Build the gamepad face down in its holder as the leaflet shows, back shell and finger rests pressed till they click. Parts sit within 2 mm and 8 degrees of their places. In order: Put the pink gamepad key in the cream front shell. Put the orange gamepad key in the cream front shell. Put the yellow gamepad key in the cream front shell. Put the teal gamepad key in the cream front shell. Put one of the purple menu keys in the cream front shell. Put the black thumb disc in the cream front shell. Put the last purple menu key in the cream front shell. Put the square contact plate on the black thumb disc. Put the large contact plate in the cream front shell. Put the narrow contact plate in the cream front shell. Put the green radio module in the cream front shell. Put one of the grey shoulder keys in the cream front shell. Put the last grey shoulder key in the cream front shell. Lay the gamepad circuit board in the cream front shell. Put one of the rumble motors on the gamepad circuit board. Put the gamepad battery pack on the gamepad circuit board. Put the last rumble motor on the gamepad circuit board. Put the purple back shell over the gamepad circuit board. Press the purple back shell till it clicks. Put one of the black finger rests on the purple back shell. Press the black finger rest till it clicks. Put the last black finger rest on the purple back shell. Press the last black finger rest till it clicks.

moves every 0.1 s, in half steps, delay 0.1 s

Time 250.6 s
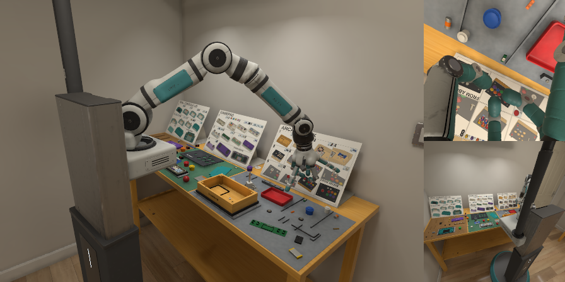C517 R598614491526596512478493597021t500481632i613463629m511515632r489515632l387463629e498493479

R412502572485456505500
R412504572484454507500
R412504572486452507500
R412506572488450508500
R412510572488448508500
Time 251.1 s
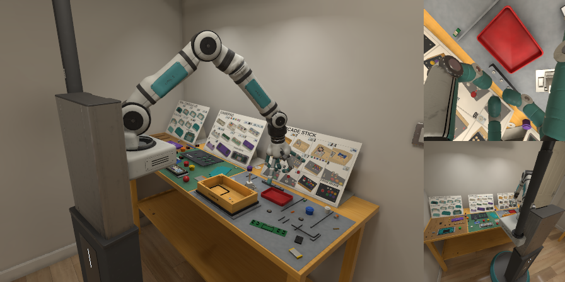C517 R572615512518598508439505579021t500481632i613463629m511515632r489515632l387463629e489484489

R412512572488448508500
R413514570490450509500
R413518570492452510500
R416524569494456510500
R416528568494460509500
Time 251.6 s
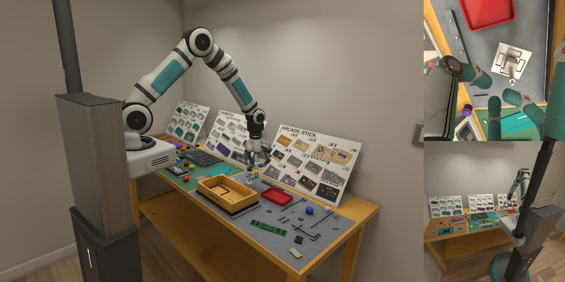C517 R548619532507600503409506541021t500481632i613463629m511515632r489515632l387463629e482481500

R420536565495466507500
R427542559498472506500
R443548544500480506500
R462548530500486504500
R479542515
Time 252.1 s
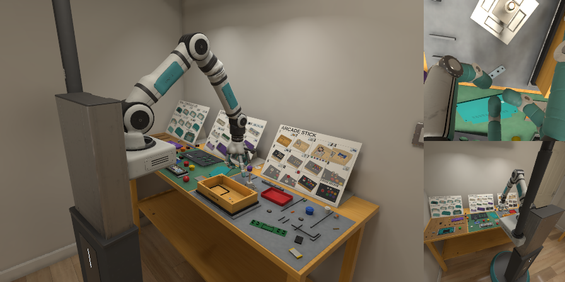C517 R528630549501600500401501512021t500481632i613463629m511515632r489515632l387463629e479485513

R491530507
R497516501
hold
R499498497
hold
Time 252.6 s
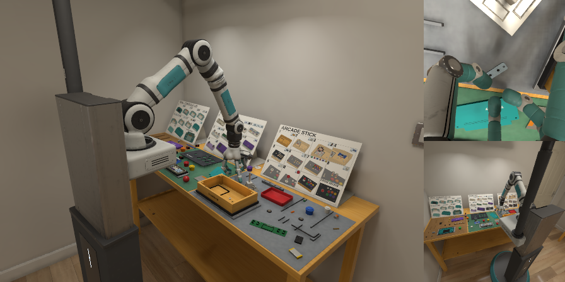C517 R525637552500600500400500509021t500481632i613463629m511515632r489515632l387463629e481490516

hold
hold
R502498496
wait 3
R499510497
R499522497500498500500
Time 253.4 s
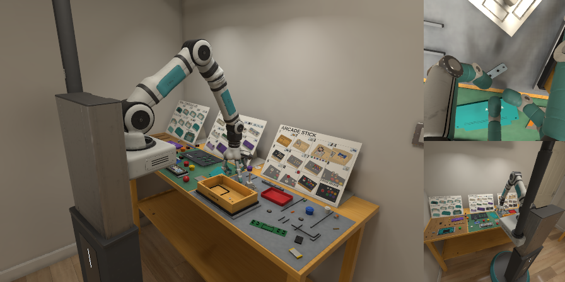C517 R525637551500600500400500510021t500481632i613463629m511515632r489515632l387463629e481490516

R501528498
R501528498
R499526497
R499520497
R499514497
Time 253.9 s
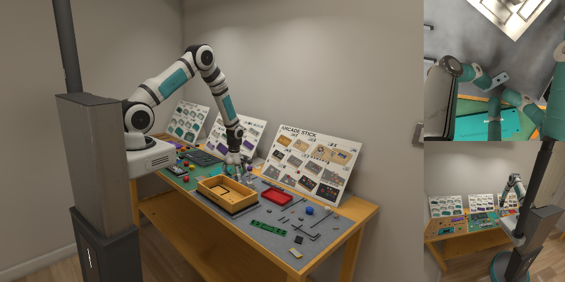C517 R525645551500600500400500509021t500481632i613463629m511515632r489515632l387463629e484495518

R499510497
hold
R500500500
Rt500502500m499499500r501499500
R499500497t500505500m497496500r503496500
hold
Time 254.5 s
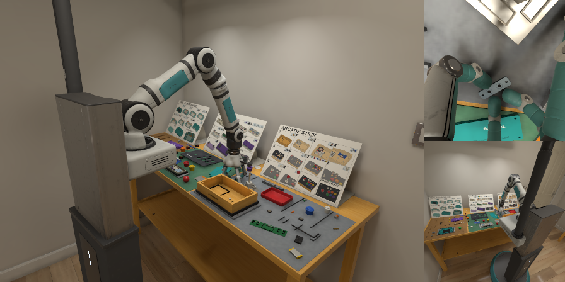C517 R526647551500600500400500509021t500482632i613463629m511515632r489515632l387463629e485497519

Rt500505500m497496500r503496500
Rt500505500m497496500r503496500
Rt500501499i499500501m500499499r500499499
Rt500501498i497501503m499498498r501498498l504502504
R499498497i496502504l505502505
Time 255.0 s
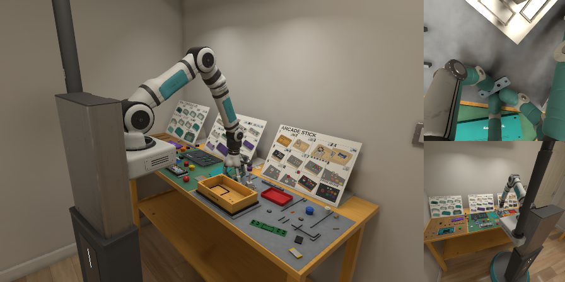C517 R526647551500600500400500509012t500486634i613463629m508512634r492512634l387463629e485497519

R499492497i495502504l506502505
R499486497i496501503r500498499l505502504
R499480497
R501478498i495502504m500499499l504501503
R500478500
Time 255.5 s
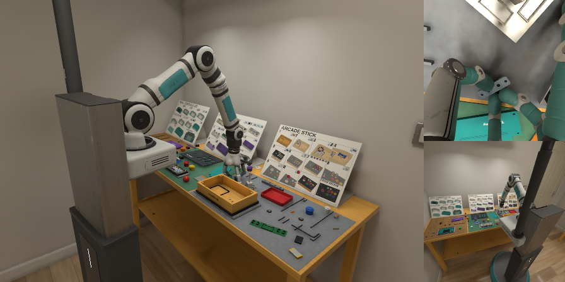C517 R525645551500600500400500509012t500486633i607465634m508512633r492512633l394466635e484495518

R500478500
R499480497
R499488497
hold
hold
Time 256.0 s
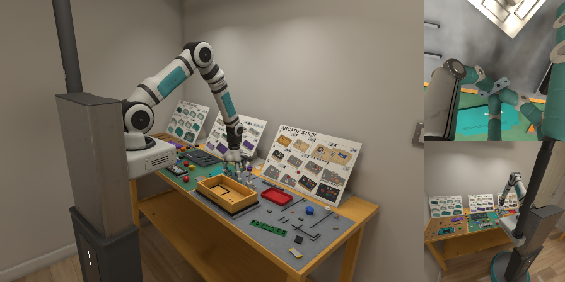C517 R525640551500600500400500509012t500486633i603467638m508512632r492512633l397466637e482492517

R496480498
R488460502500498500500
R467448508500490500500
R442444515498478504500
R417452524496466505500
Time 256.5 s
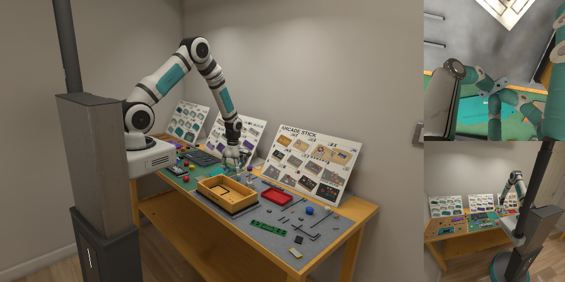C517 R522633552500600500400500506012t500486633i603467638m508512632r492512633l397466638e478486516

R400468528495454507500
R393482530496446509500
R392490532498442510500
R392498532500444511500
R393504530500450511500
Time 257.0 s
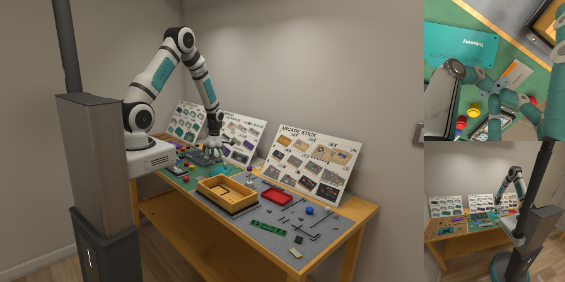C517 R496625560495600495408494463012t500486633i603467638m508512632r492512633l397466638e463478519

R393510530499466508500i499500500m501498500r499498499l501501501
R393514530500480506500
R393518530
R395520529501498503500
R403524525
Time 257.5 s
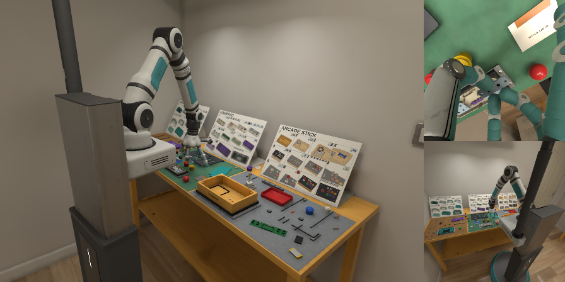C517 R466629569491599492423488438013t500485633i601467638m509512633r492511632l398467638e450479527

R413526523
R430528519
R450528512
R474528507
R491526501
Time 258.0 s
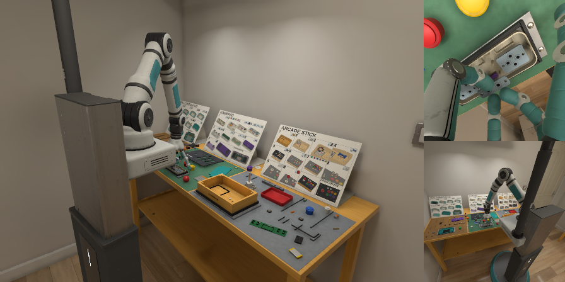C517 R444636576491599492423488438013t500485633i601467638m509511633r491511633l398467638e440483535

R499514497
hold
hold
R501502498500500500500
R501506498498500499500
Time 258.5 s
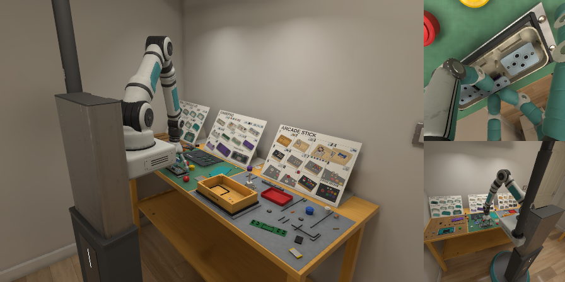C517 R443640576490599492423488438013t500485633i601467638m509511633r491511633l398467638e440486538

R499506497m499499499
hold
hold
R502500496
hold
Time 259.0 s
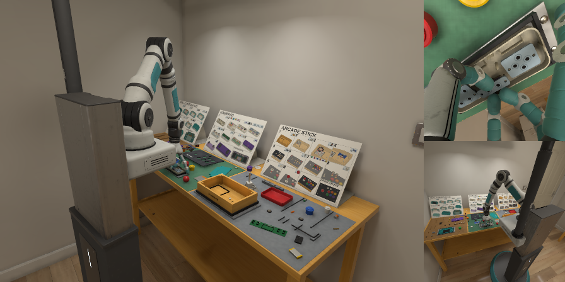C517 R443641576491599491423487438013t500485633i601467638m509512633r491511633l398467638e440487539

hold
hold
Rt500501500m500499500r500499500
Rt500499500m500501500r500501500
Rm501501500r499501500
Rt500498500
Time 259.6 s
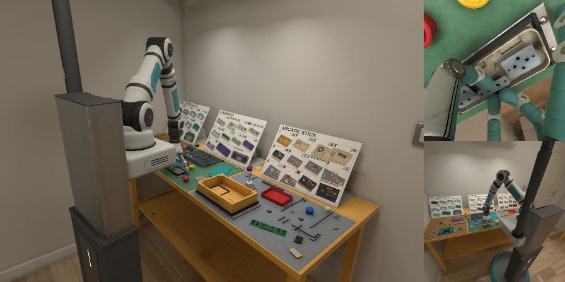C517 R443641576490599491423487438013t500485633i601467638m508511632r491511632l398467638e440487539

Rt500498500m501502500r499502500
R499498497
R499494497m501501500r499502501
R499490497
R501484498i504499498l496499497
R501480498i507498495l493497494
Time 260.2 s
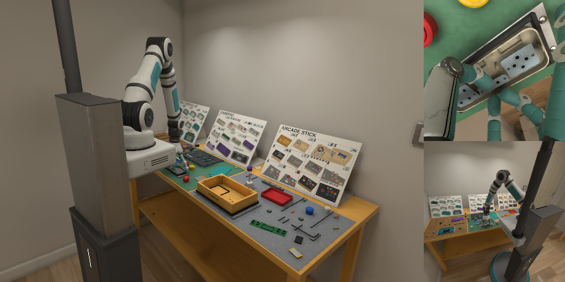C517 R443641576491599491423487438017t500483633i601467638m510513632r490513633l398467638e440486538

R501476498i508497494l491497493
R499474497i506498494l493497494
R500476496i505498496l495498496
R499480497i503499497
R501488498l498499498
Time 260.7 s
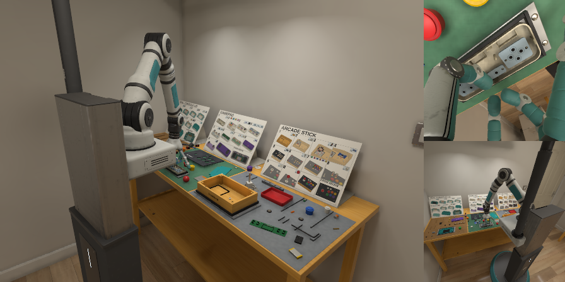C517 R443635576491599492423487438018t500483633i610464631m510513632r490514633l389464631e439482535

R501494498l499500499
Rl499500499
hold
R502496496500502500500
R511488489498510499500t500501500r501499500
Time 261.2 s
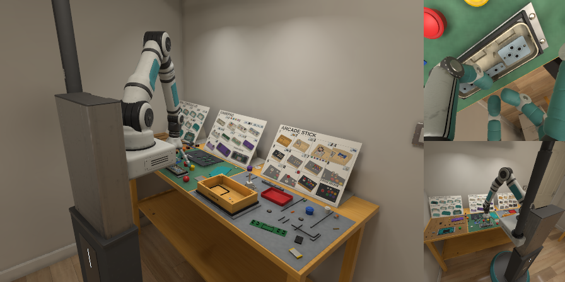C517 R443633576491599491422487438018t500483633i612464629m510513632r490514633l387463629e439481534

R523482481496520498500
R537482474496536498500
R548484468495550496500
R553486465491560494500
R551488465490564494500
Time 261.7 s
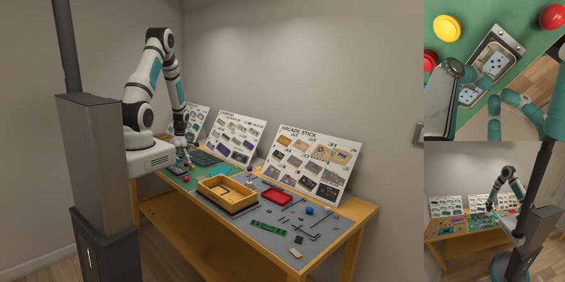C517 R452630570490599491407487466016t500484633i612464629m510513632r491513633l387463629e443478529

R548490466490566494500
R545492469490566494500
R543494470490566494500
R543494470490568494500
R540494471490568492500
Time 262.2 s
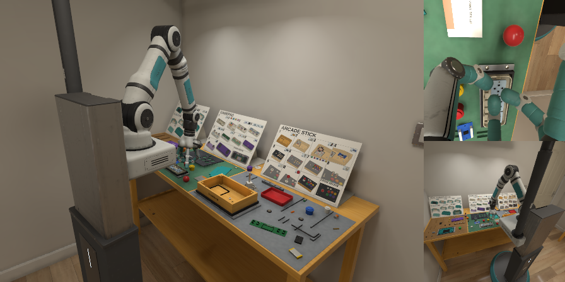C517 R465628562488599488405492529016t500484633i612464629m510513632r491513633l387463629e450477525

R537496472490566492500
R537496474489566491500
R538496475489566491500
R536496476489566491500
R534496475489566491500
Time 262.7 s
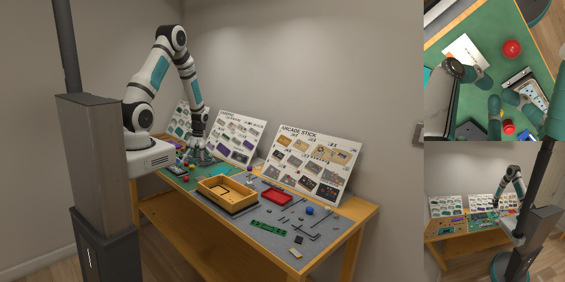C517 R475627555488598486441504581016t500484633i612464629m510513632r491513633l387463629e456477521

R536496476489566491500
R536496476489568491500
R534496475489568491500
R534496475489566489500
R534498475489566489500
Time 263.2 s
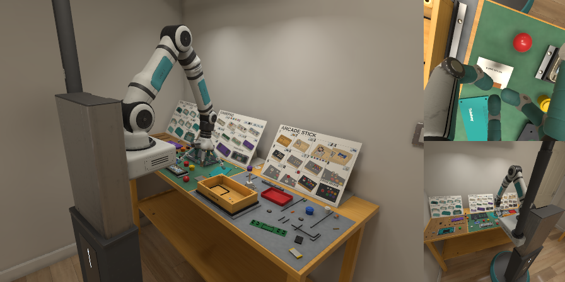C517 R484626549486598484495516599016t500484633i612464629m510513632r491513633l387463629e461477518

R534498475487566488500
R536496476487566490500
R536496476487566488500
R536496476487566488500
R534498475487566488500
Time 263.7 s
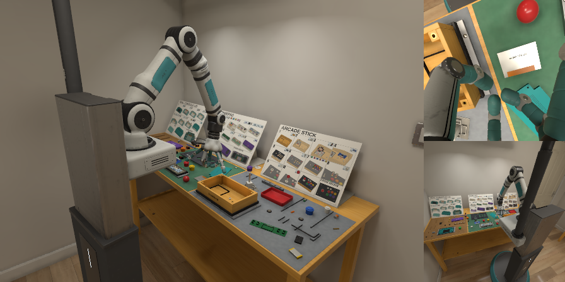C517 R495626543485597481561524576016t500484633i612464629m510513632r491513633l387463629e466478516

R535498473487566488500
R537498474487566488500
R538498475486564486500
R538498475486564486500
R539496473486566486500
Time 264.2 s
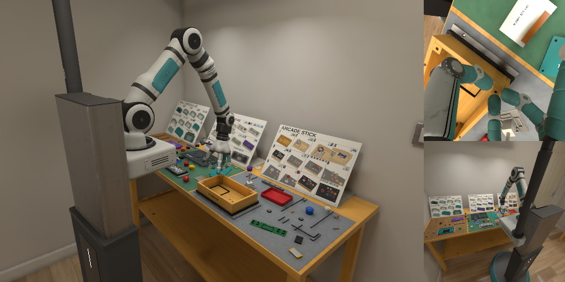C517 R505625536484596479595521522016t500484633i612464629m510513632r491513633l387463629e472480513

R540498471486566486500
R542498472486566486500
R543498470486566486500
R546498467486564486500
R548498466486564486500
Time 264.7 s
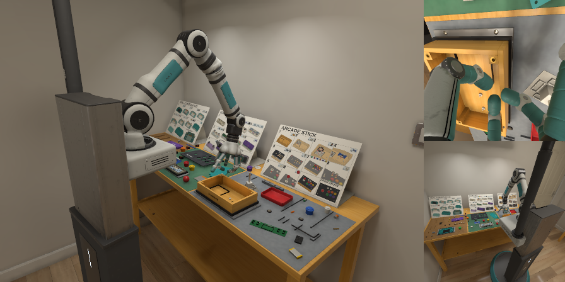C517 R516625529482596477591507459016t500484633i612464629m510513632r491513633l387463629e477482509

R556498462484564485500
R562498458486560486500
R572498450489544489500
R586498442494524493500
R592500438497510497500
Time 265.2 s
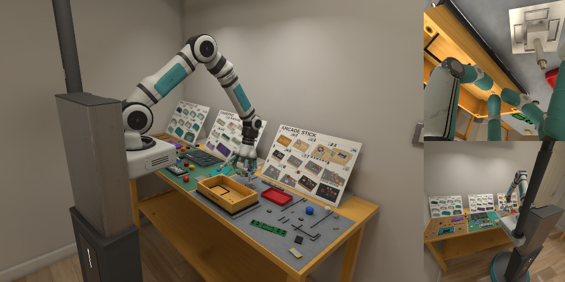C517 R534625517481595476560491420016t500484633i612464629m510513632r491513633l387463629e486487504

R595500437
R595502437
R593502436
R593502436
R592504438
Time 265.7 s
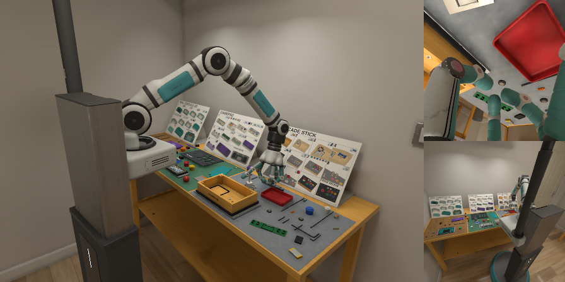C517 R560626500481595475557491419016t500484633i612464629m510513632r491513633l387463629e498497495

R589506439
R585506444
R573508452
R558510459
R540510471
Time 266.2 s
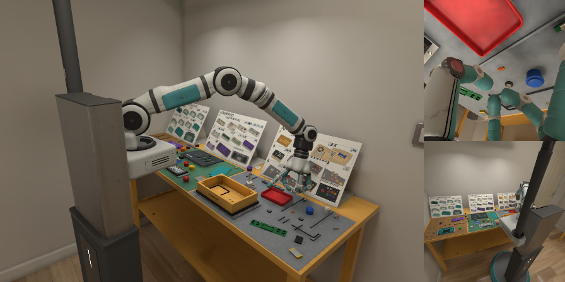C517 R583628485481595476557491419016t500484633i612464629m510513632r491513633l387463629e508514487

R525510482
R511506494
R501500498
hold
hold
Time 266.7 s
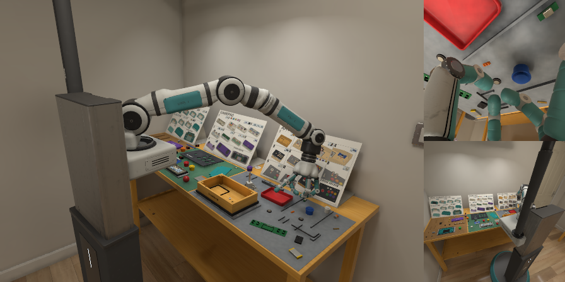C517 R589630481481595475558490419016t500484633i612464629m510513632r491513633l387463629e511522485

hold
hold
hold
R495496502
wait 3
R498512499
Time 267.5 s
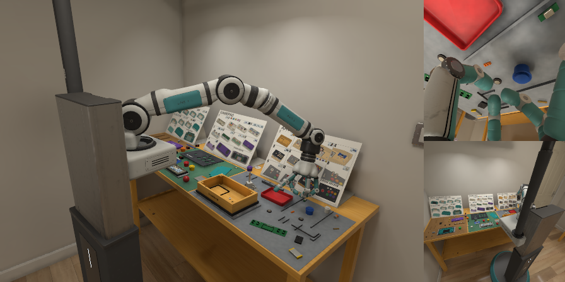C517 R588630482481595475558490419016t500484633i612464629m510513632r491513633l387463629e511521485

R497524501
R497528501
R498526499
R498522499
R498516499
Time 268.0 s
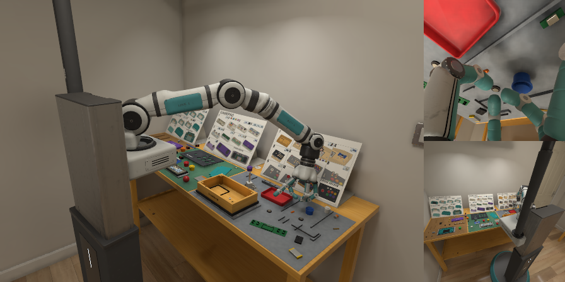C517 R588636482481595475558490419016t500484633i612464629m510513632r491513633l387463629e512526485

R497508501
R496502498
R491500494
R487498488
R486498486
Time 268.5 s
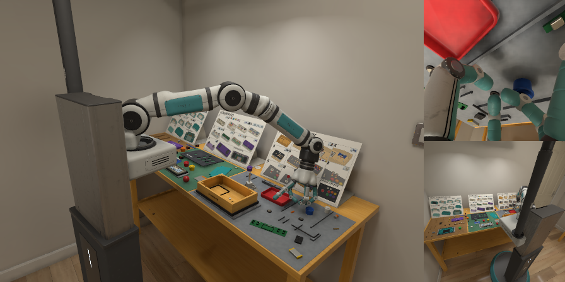C517 R588639481481595475558490419016t500484633i613463629m510513632r491513633l387463629e512527485

R487498484
R487498484
R486496486
hold
hold
